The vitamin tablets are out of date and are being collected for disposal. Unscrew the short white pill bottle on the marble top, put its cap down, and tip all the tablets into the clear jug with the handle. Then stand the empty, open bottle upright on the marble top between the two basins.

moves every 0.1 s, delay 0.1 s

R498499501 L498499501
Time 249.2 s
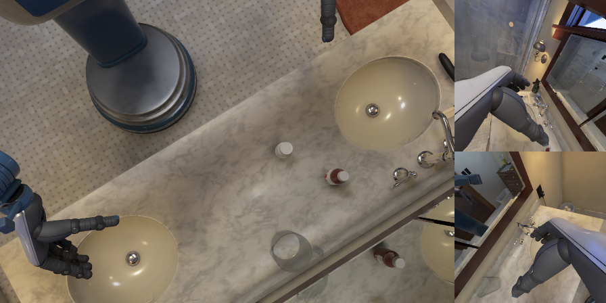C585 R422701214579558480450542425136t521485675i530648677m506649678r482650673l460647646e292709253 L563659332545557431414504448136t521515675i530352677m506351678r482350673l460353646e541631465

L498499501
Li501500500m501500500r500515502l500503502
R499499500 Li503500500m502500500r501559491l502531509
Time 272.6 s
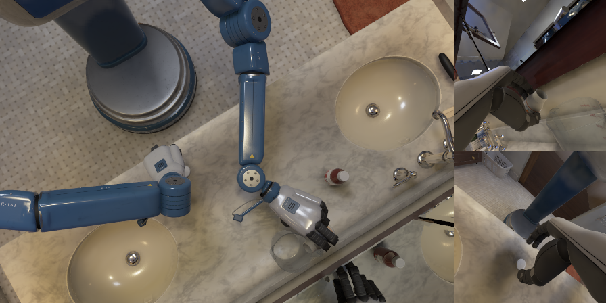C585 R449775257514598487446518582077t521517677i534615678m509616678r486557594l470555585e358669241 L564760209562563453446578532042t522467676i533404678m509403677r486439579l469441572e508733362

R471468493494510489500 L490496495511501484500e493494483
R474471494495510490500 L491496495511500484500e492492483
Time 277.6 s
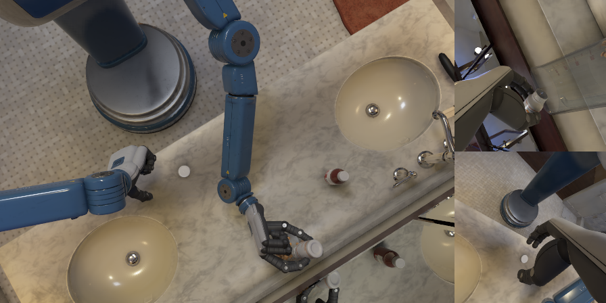C585 R434758252531591471470538587077t521517677i534615678m509616678r486557594l470555585e326655237 L552755201596489476527541587042t522467676i533404678m509403677r486439579l469441572e500726346

L507499507488500516500
L506498506488500516500
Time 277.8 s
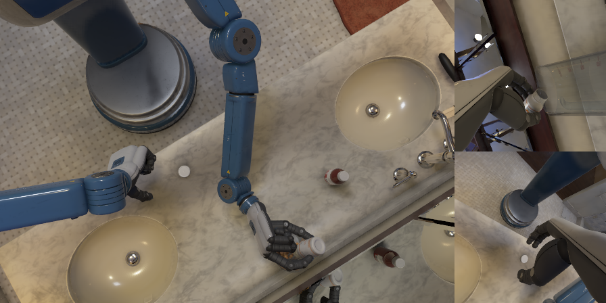C585 R434758252530591471470538587077t521517677i534615678m509616678r486557594l470555585e326655237 L554756202597498476521551583042t522467676i533404678m509403677r486439579l469441572e501727347

L506498506489499516500
L506499506489499516500e498499498
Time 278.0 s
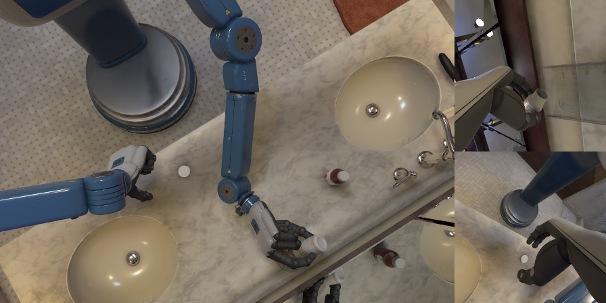C585 R434758252530591471470538587077t521517677i534615678m509616678r486557594l470555585e326655237 L556756203597508476514560579042t522467676i533404678m509403677r486439579l469441572e501727348

L506499506488500516500
L506498506488500516500
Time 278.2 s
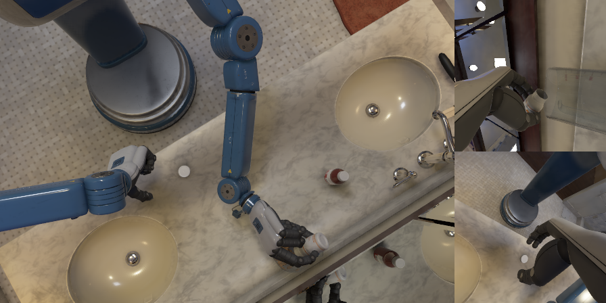C585 R434758252530591471470538587077t521517677i534615678m509616678r486557594l470555585e326655237 L557757204595518475506567574042t522467676i533404678m509403677r486439579l469441572e502728349

L505498506489500516500
L504497506489500516500
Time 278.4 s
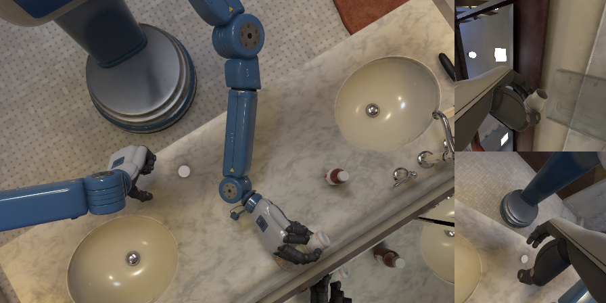C585 R434758252530591471470538587077t521517677i534615678m509616678r486557594l470555585e326655237 L558758205592527473498574568042t522467676i533404678m509403677r486439579l469441572e503728351

L502496507489500516500
L499495508489500516500
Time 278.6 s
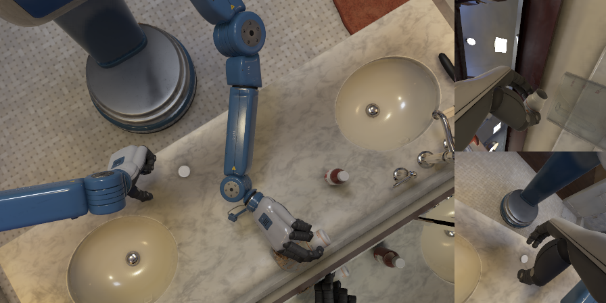C585 R434758252530591471470538587077t521517677i534615678m509616678r486557594l470555585e326655237 L559758206589536470489578562042t522467676i533404678m509403677r486439579l469441572e504729353

L497495511490500517500
L494495512490501517500e506504512
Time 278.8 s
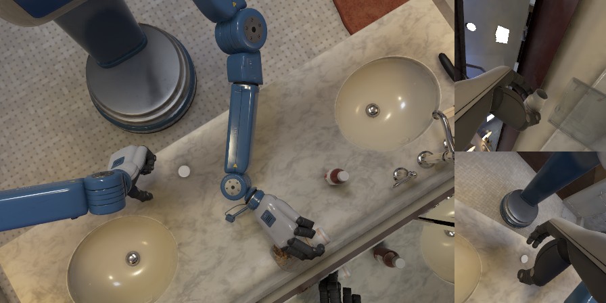C585 R434758252531591471470538587077t521517677i534615678m509616678r486557594l470555585e326655237 L558758207584544467479580556042t522467676i533404678m509403677r486439579l469441572e505730355

L493494513490501517500
L491495514491501517500
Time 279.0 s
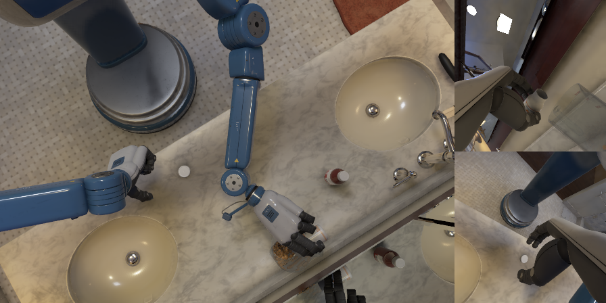C585 R434758252531591471470538587077t521517677i534615678m509616678r486557594l470555585e326655237 L557757209577552463470581550042t522467676i533404678m509403677r486439579l469441572e507732359

L490495514491502517500
L490496514491502517500
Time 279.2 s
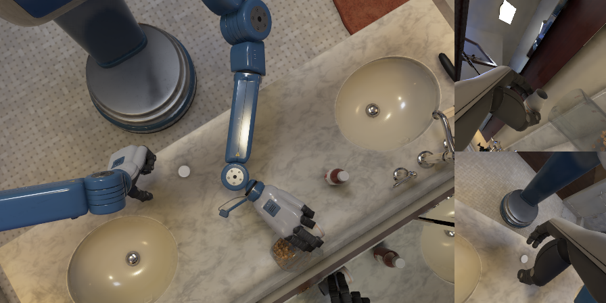C585 R434758252531591471470538587077t521517677i534615678m509616678r486557594l470555585e326655237 L554757212570559459460579546042t522467676i533404678m509403677r486439579l469441572e509733363

L489499515491502517500
L488501516491502517500e503508517
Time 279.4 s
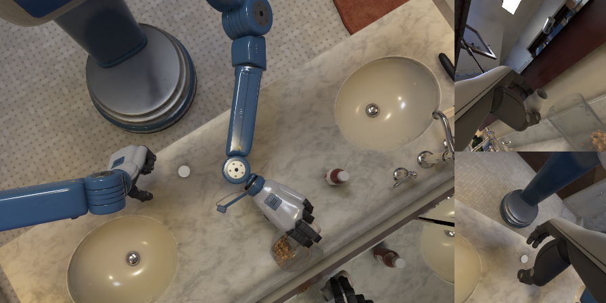C585 R434758252531591471470538587077t521517677i534615678m509616678r486557594l470555585e326655237 L552757214561564454451577541042t522467676i533404678m509403677r486439579l469441572e510735368

L488504516491502517500e503508518
R499499501 L489506517491502518500e501510518
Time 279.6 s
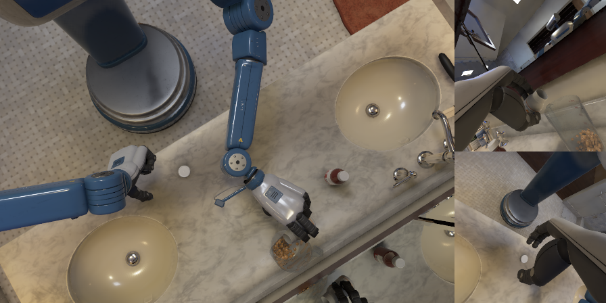C585 R434758252531591471470538587077t521517677i534615678m509616678r486557594l470555585e326655237 L549758217552568448442572537042t522467676i533404678m509403677r486439579l469441572e511738372

L487510517491502518500e498512519
L487512518491501517500e497512520
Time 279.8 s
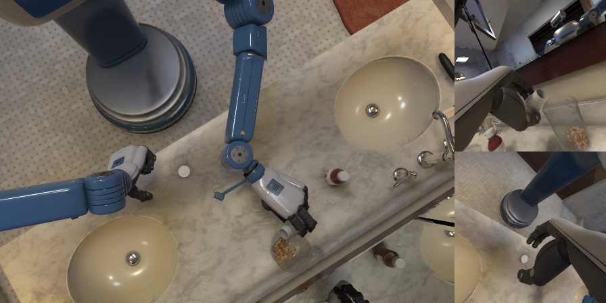C585 R434758252530591471470538587077t521517677i534615678m509616678r486557594l470555585e326655237 L546760220542571443433566534042t522467676i533404678m509403677r486439579l469441572e512740377

L486515518491502517500e496512521
L485517518491502518500e495513522
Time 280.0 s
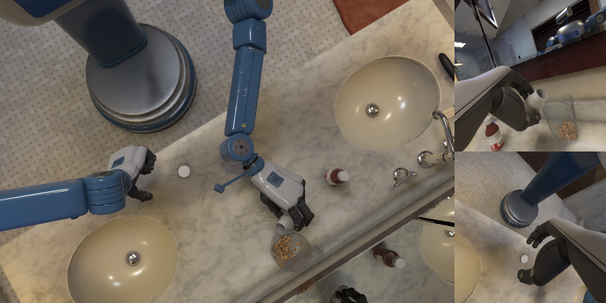C585 R434758252531591471470538587077t521517677i534615678m509616678r486557594l470555585e325655237 L543763223532572438426560530042t522467676i533404678m509403677r486439579l469441572e511742382

L487518518491502518500e495513522
L487519517491502518500e494513522
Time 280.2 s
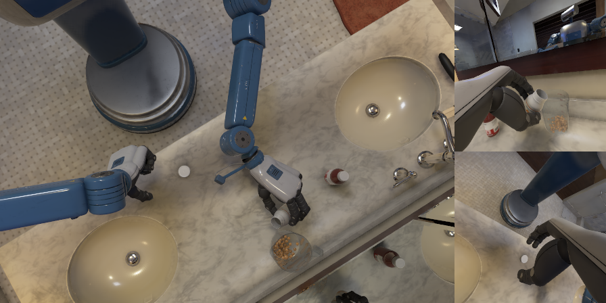C585 R434758252531591471470538587077t521517677i534615678m509616678r486557594l470555585e326655237 L539767227522571433419551528042t522467676i533404678m509403677r486439579l469441572e511745388

L487520516490502517500e493512521
L489521515490502517500e492511520
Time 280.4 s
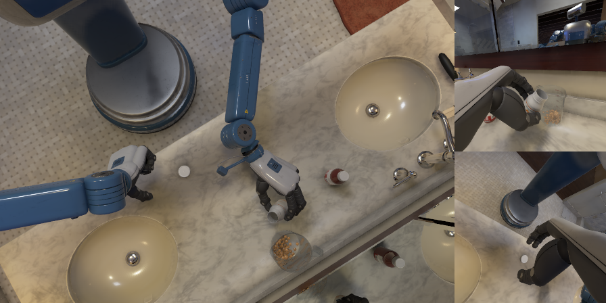C585 R434758252530591471470538587077t521517677i534615678m509616678r486557594l470555585e325655237 L536771230512569428413542526042t522467676i533404678m509403677r486439579l469441572e510748393

L490522514491502517500
L492522512491502518500
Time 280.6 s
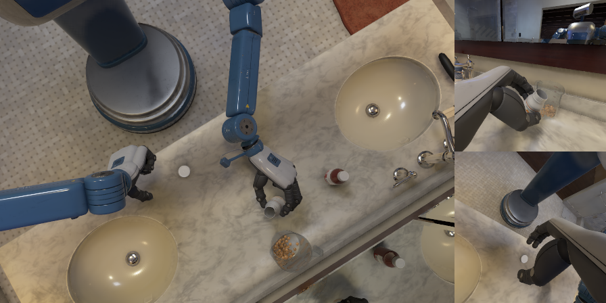C585 R434758252530591471470538587077t521517677i534615678m509616678r486557594l470555585e326655237 L534775232502564423409533525042t522467676i533404678m509403677r486439579l469441572e508750398

L493524511491502518500
L494526509491502518500
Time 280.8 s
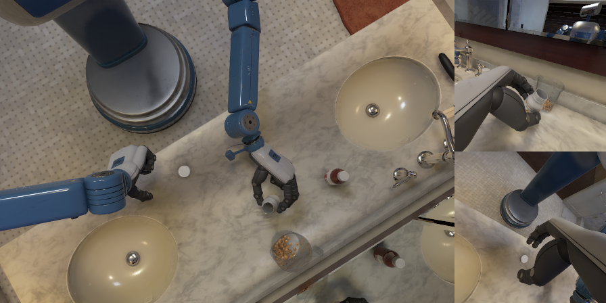C585 R434758252530591471470538587077t521517677i534615678m509616678r486557594l470555585e326655237 L532780234493559420406522525042t522467676i533404678m509403677r486439579l469441572e506753402

L495527508491502516500
L496528507492502515500
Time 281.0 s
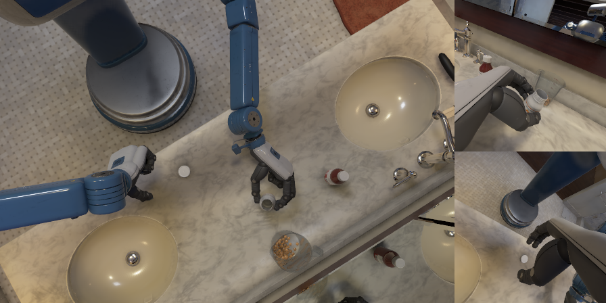C585 R434758252530591471470538587077t521517677i534615678m509616678r486557594l470555585e326655237 L530786236484552416404511525042t522467676i533404678m509403677r486439579l469441572e504755406

L497526506495501511500e492506501
L498520503497500506500
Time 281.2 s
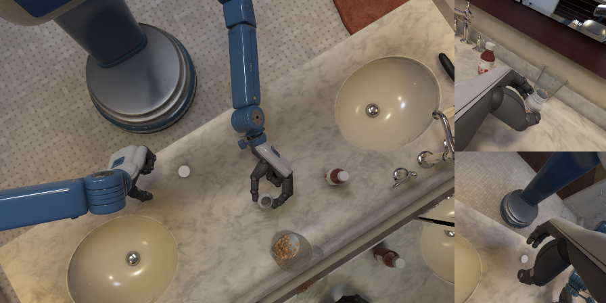C585 R434758252530591471470538587077t521517677i534615678m509616678r486557594l470555585e326655237 L529791237478546414404503526042t522467676i533404678m509403677r486439579l469441572e501758408

L498512501
L499507501
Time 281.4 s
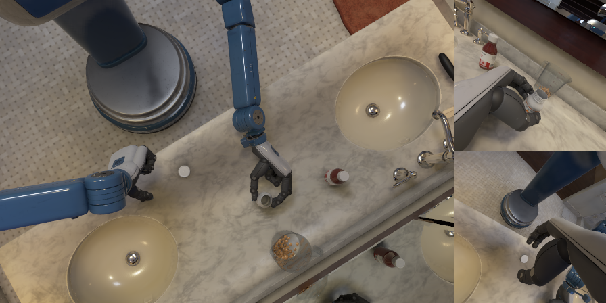C585 R434758252530591471470538587077t521517677i534615678m509616678r486557594l470555585e326655237 L529795237476543413404500526042t522467676i533404678m509403677r486439579l469441572e499759408

L500501501
hold
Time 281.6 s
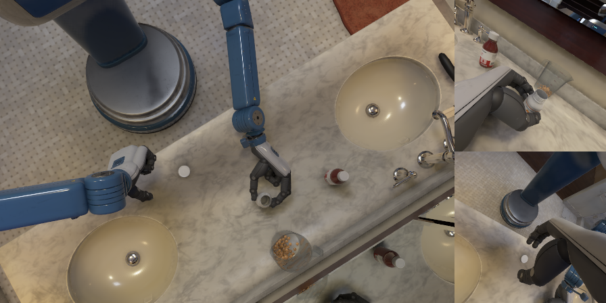C585 R434758252530591471470538587077t521517677i534615678m509616678r486557594l470555585e326655237 L529796237476543413403500526042t522467676i533404678m509403677r486439579l469441572e498760408

hold
Lt502471493i499514497m500514496
Lt501487498i499506499m500506499
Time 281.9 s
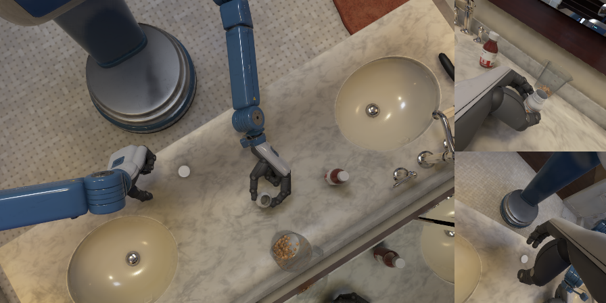C585 R434758252530591471470538587077t521517677i534615678m509616678r486557594l470555585e326655237 L529796237477544413403500526042t522467676i533404678m509403677r486439579l469441572e498760408

Lt499500500i499500500m499500500
L499500501500501500500t499500500i499499500m500499500
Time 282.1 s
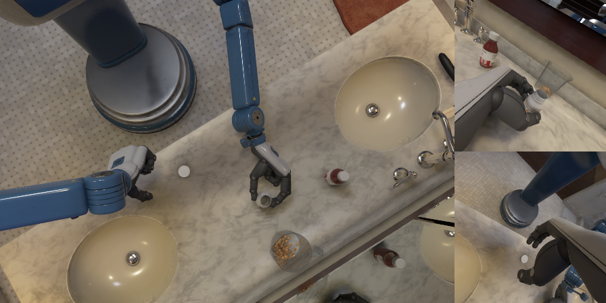C585 R434758252530591471470538587077t521517677i534615678m509616678r486557594l470555585e326655237 L529796237477544413403500526043t523468677i534403678m509403678r486439579l469441572e498760408

Lt500500499
Li500499500m500499500
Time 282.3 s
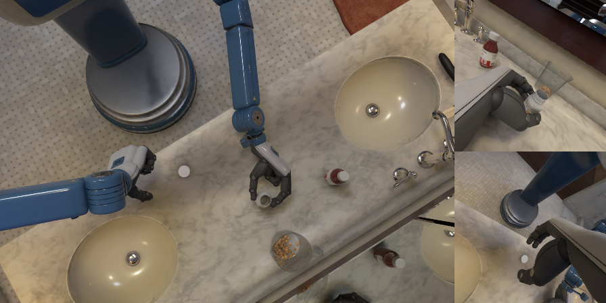C585 R434758252530591471470538587077t521517677i534615678m509616678r486557594l470555585e326655237 L529796237476544413404500526047t522470677i533402678m509401678r486439579l469441572e498759408

Lt500501500i500499500m500499500
Lt500504500i500493499m500494499r500501502l500501502
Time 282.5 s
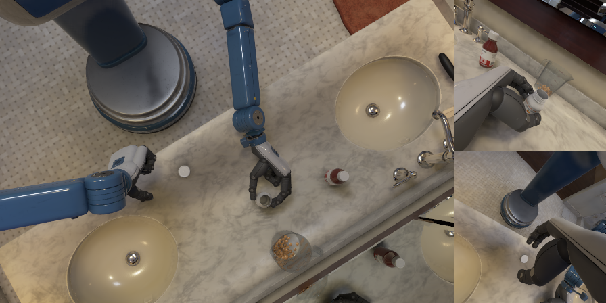C585 R434758252530591471470538587077t521517677i534615678m509616678r486557594l470555585e326655237 L529797237476544413404500527048t522470676i533401678m509401678r486439579l469441572e498759408

Lt499508500i500490499m500490499r500504505
Lt499506500i500492500m500492500r500503509l501503507
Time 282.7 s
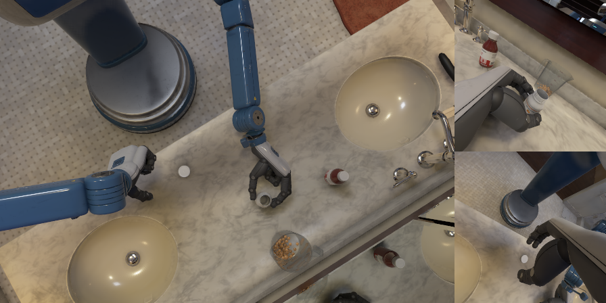C585 R434758252530591471470538587077t521517677i534615678m509616678r486557594l470555585e326655237 L529797237476544413404500527051t522471677i533400678m509399678r486440580l469441572e498759408

Lt499502500m500496500r500501506l501501504
Lr500500504l501502508
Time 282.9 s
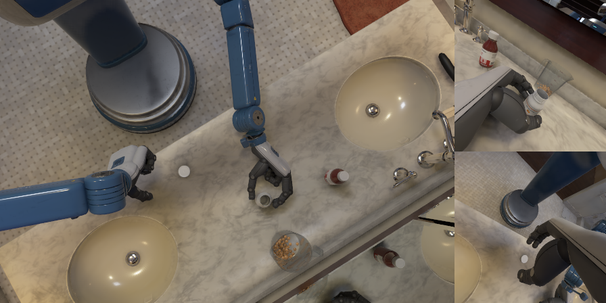C585 R434758252530591471470538587077t521517677i534615678m509616678r486557594l470555585e326655237 L529797237476544413404500527063t522477676i533392678m509392677r486443584l469442575e498759408

Lr500500503l501501506
L500497503t500503500i500496500m500496500
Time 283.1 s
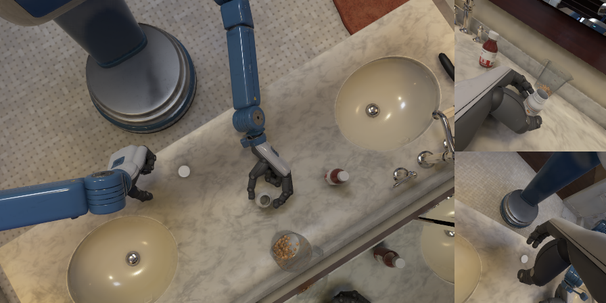C585 R434758252530591471470538587077t521517677i534615678m509616678r486557594l470555585e326655237 L529797237476544413404500527064t521476676i533392678m509391677r486442588l469443579e498759408

L501496508t500507500i500493500m500493500r500500503
L503493515t500510500i500490500m500490500r500500503l500500501
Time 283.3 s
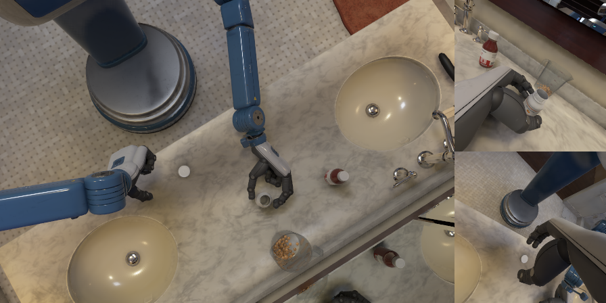C585 R434758252530591471470538587077t521517677i534615678m509616678r486557594l470555585e326655237 L529797237476544413404500527064t521476676i533391678m509391677r486443590l470444583e498759408

L505490522t500510500i500490500m500490500r500500503
L507482529t500507500
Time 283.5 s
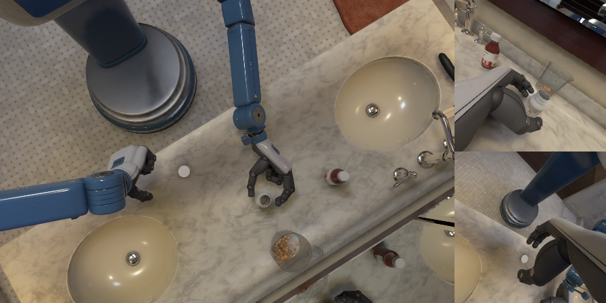C585 R434758252530591471470538587077t521517677i534615678m509616678r486557594l470555585e326655237 L530796240476544413404500527076t521482676i533385678m509385677r486443591l470444584e499759411

L508474533e522485530
L508465533e527480531
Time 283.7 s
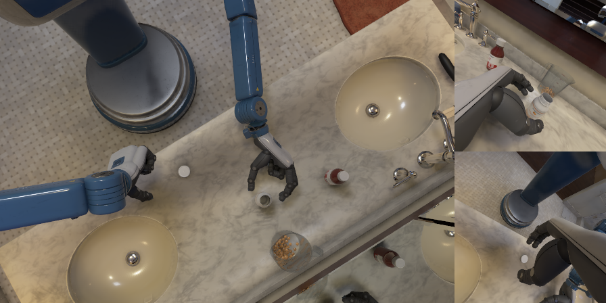C585 R434758252530591471470538587077t521517677i534615678m509616678r486557594l470555585e326655237 L531793245476544413404500526087t521488676i533379678m509379677r486443593l469444584e502758417

L507458530e528476528
L505457525e527476524
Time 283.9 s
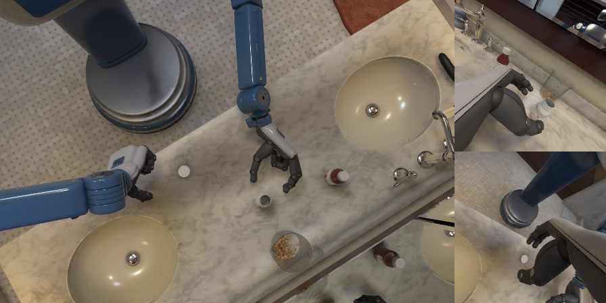C585 R434758252530591471470538587077t521517677i534615678m509616678r486557594l470555585e326655237 L533786252477544413403500526089t521489676i533378678m509378677r486443593l469444584e507754424

L504460521e524477519
L503470515e518482512
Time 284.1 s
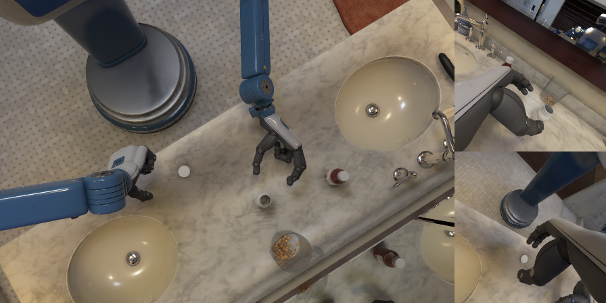C585 R434758252530591471470538587077t521517677i534615678m509616678r486557594l470555585e326655237 L535777258477544413403500526089t521489676i533378678m509378677r486443593l469444584e512749430

L502479509e513487506
L500489504
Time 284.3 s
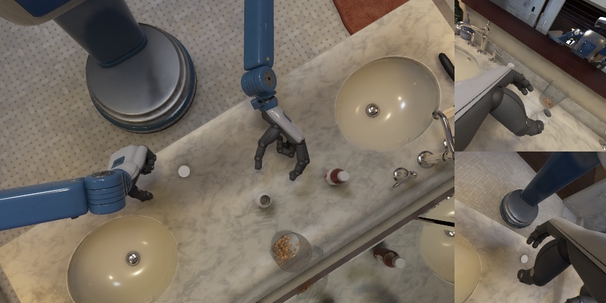C585 R434758252530591471470538587077t521517677i534615678m509616678r486557594l470555585e326655237 L536771261477544413403500526089t521489676i533378678m509378677r486443593l469444584e516745434

L499495502
hold
